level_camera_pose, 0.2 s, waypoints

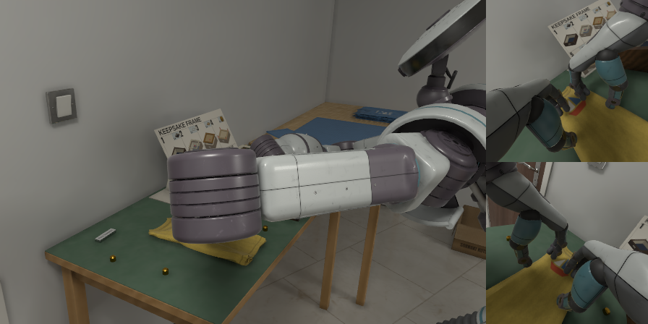R -58 581 1099, -11 99 -11, -98 -9 19, 50, tips 21 23 154, 30 93 155, 6 93 155. L -107 578 1018, 1 99 16, 69 11 -71, 50, tips 21 -23 153, 30 -93 154, 6 -93 154. Base. Camera 637, 1 34 94, 100 -3 0
R485645525489599489402491519050t500500500i500500500m500500500 L473645504501599516569511429050t500500500i500500500m500500500 B500500500

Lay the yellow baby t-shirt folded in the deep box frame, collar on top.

R485646525489599489402491519050 L473645505502599516569510428050i500501500
